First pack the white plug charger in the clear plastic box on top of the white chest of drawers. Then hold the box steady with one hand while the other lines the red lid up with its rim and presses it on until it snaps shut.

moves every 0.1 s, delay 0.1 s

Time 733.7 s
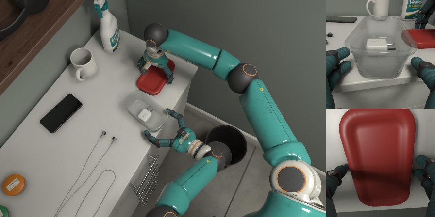C567 R497735386500600500415500552109t500437646i512562647m488562647e563685353 L499735335426523563565500576094t500557646i512445646m488445646e502682250

Rt500501500i500500499m500500499 L497500503500500500500t500495501i500506501m500505501
Rt500504500i500498500m500498500 Lt500499500i500500501m500500501
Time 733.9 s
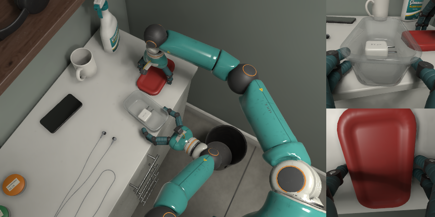C567 R497736386500600500415500552103t500439647i512559648m488559648e563686353 L498735336426522564565500576092t500556646i512447646m488447646e501682250

Rt500502500 L500500500i500498500m500498500
Rt500501498i500498499m500498499 Lt500498500i500504500m500504500
Rt500508498i500490499m500491499 Lt500489500i500511500m500511500
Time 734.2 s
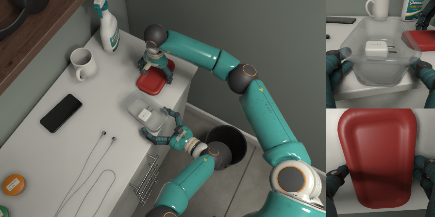C567 R497736386500600500415500552102t500441647i512559647m488559647e563686353 L498735336426522563565500576091t500555646i512447647m488447647e501682250

Rt500510499i500490499m500490499 Lt500488500i500511500m500511500
Rt500502500i500500501m500501500 Lt500491500i500504500m500504500
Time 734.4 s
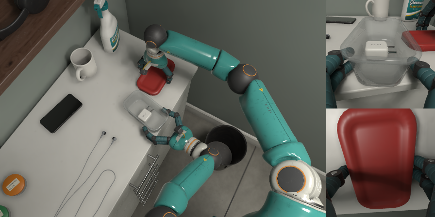C567 R497736386500600500415500552094t500444645i512555646m488556647e563686353 L497735336426522563565500576077t500548646i512454647m488454647e501682250

Rt500504501i500499501m500498501 Lt500506500i500498500m500505500
Rt500509501i500494501m500493501 Lt500504500i500502500m500502500
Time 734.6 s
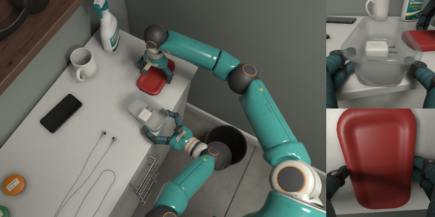C567 R497736386500600500415500552096t500444645i512556647m488557646e564686353 L498735336426522563565500576074t500546646i512454647m488456647e501682250

Rt500511501i500491501m500490501 Lt500497500i500506500m500505500
Rt500512501i500489501m500488501 Lt500488499i500512499m500510499
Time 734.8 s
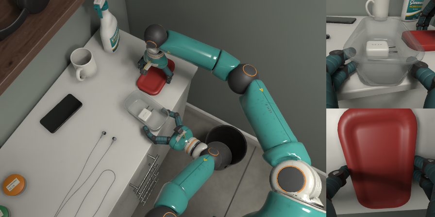C567 R497736386500600500415499552094t500445646i512555647m488556647e564686353 L498735336426522563565500576076t500550646i512455647m488458647e501682250

Lt500487499i500511499m500510499
Rt500512500 Lt500487499i500512499m500511499
hold
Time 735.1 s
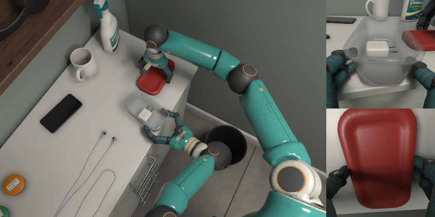C567 R497736386500600500415499552093t500445646i512555647m488555647e564686353 L498735336426522563565500576071t500547646i512458647m488460647e501682250

Ri500490500 Lm500511499
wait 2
R500492500500504499500t500520500i500484500m500483500
R500484500500509499500t500526499i500480500m500479500
R500478500500514500500
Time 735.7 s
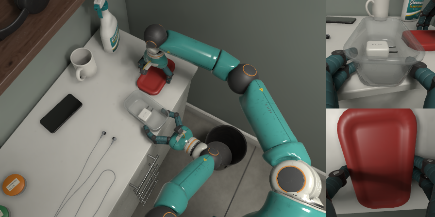C567 R497735386500600500416500554092t500445646i512554647m488555647e563685353 L498735336426522563565500576071t500547646i512458647m488460647e501682250

R500478500501517500500t500528498i500479500m500478500
R500478499501518499500
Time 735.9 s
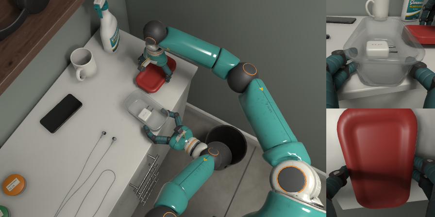C567 R497730386500600500422500562092t500445646i512554647m488554647e563684353 L497735336426522563565500576071t500547646i512458647m488460647e501682250

R499478497501518499500
R498479495501518499500
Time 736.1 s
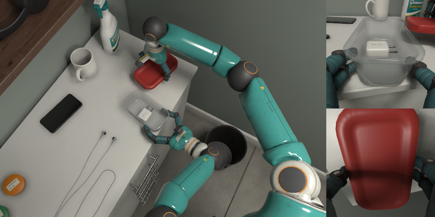C567 R497726386501600501431500572092t500445646i512554647m488554647e562681353 L498735336426522563565500576071t500547646i512458647m488460647e501682250

R498479492501518499500e497487500
R497481489500518499500e498484500
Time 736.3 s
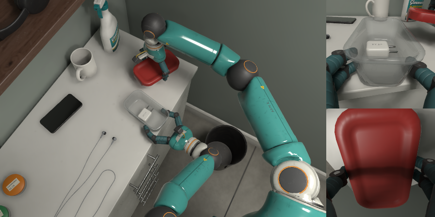C567 R497721385502600502441500581092t500445646i512554647m488554647e561679353 L497735336426522563565500576071t500547646i512458647m488460647e501682250

R497483487500517499500e498484500
R496486484501517499500e500487499
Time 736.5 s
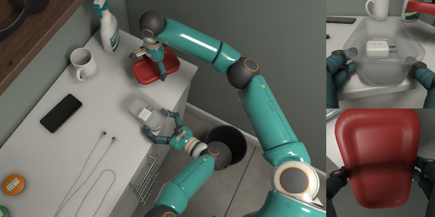C567 R496717382503600502453500588092t500445646i512554647m488554647e561676353 L498735336426522563565500576071t500547646i512458647m488460647e501682250

R496490482501518499500e501490499
R495493480500518499500e500490499
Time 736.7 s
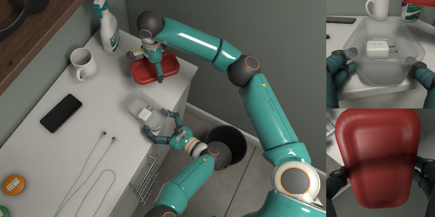C567 R495714379504600502464500593092t500445646i512554647m488554647e561673353 L497735336426522563565500576071t500547646i512458647m488460647e501682250

R494496479499518499500e498492499
R494497479500518499500e497495499
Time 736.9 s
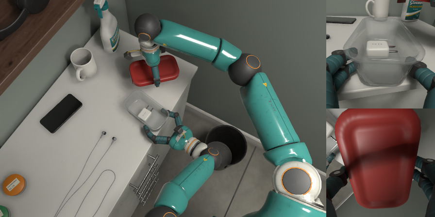C567 R494712375505600502477500597092t500445646i512554647m488554647e561671352 L498735336426522563565500576071t500547646i512458647m488460647e501682250

R495499479500518499500e499495499
R495500479500518499500e498494499
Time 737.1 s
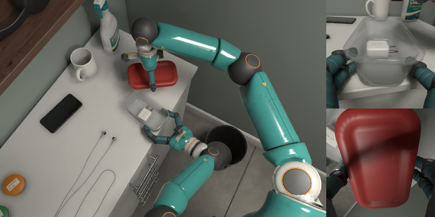C567 R493712370506600501491500600092t500445646i512554647m488554647e560670352 L498735336426522563565500576071t500547646i512458647m488460647e501682250

R495501480500518499500e499496498
R495501479499518499500
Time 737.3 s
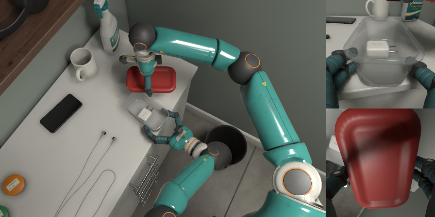C567 R492712366507600500504500600092t500445646i512554647m488554647e560669352 L498735336426522563565500576071t500547646i512458647m488460647e501682250

R495501479499518499500
R495503479499518499500
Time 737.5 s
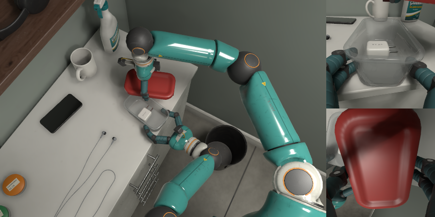C567 R491711361507600499517500598092t500445646i512554647m488554647e559668352 L497735336426522563565500576071t500547646i512458647m488460647e501682250

R494501479500518499500e496497498
R495501479500518499500e496493498
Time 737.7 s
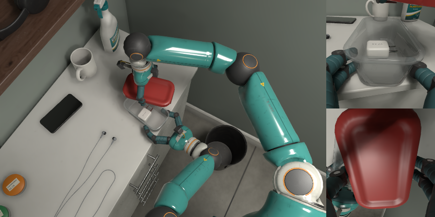C567 R490712357508600497530500595092t500445646i512554647m488554647e558669351 L497735336426522563565500576071t500547646i512458647m488460647e502682250

R495502479500518499500e498496499
R495505480499518499500e497500499
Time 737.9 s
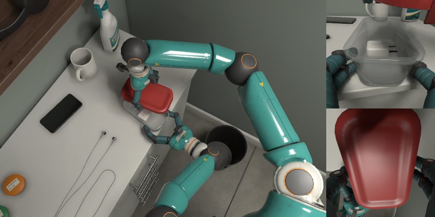C567 R489712352508600496543500590092t500445646i512554647m488554647e557667351 L497735336426522563565500576071t500547646i512458647m488460647e502682250

R496507483499517499500
R496508489499512500500
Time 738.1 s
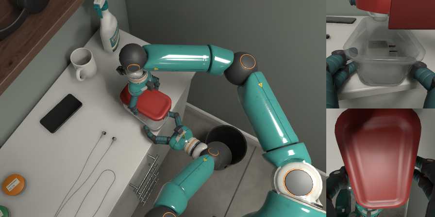C567 R488714348509599495555499584092t500445646i512554647m488554647e556667351 L498735336426522563565500576071t500547646i512458647m488460647e501683250

R499513494499508500500
R500508498500504500500
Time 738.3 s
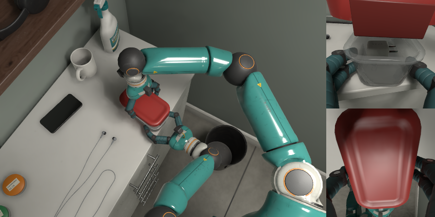C567 R487715345508599493563500578092t500445646i512554647m488554647e556668350 L498735336426522563565500576071t500547646i512458647m488460647e501682250

hold
hold
